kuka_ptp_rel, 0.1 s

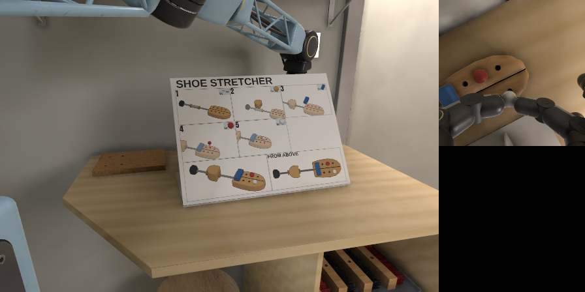R joints 13 80 -51 39 -123 -65 -117, 942 -440 66, 19 -6 -98, -30 -95 0, 11, tips 0 -22 159, 30 94 176, 0 13 161, -30 95 176. Torso joints 629. Base. Camera 68 -206 318, 95 1 -31, 0 -100 -1

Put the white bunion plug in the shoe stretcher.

PTP_REL {A1 0.18, A2 0.33, A3 -0.02, A4 -0.58, A5 0.00, A6 -0.06, A7 0.27}
GRIP(0.0)
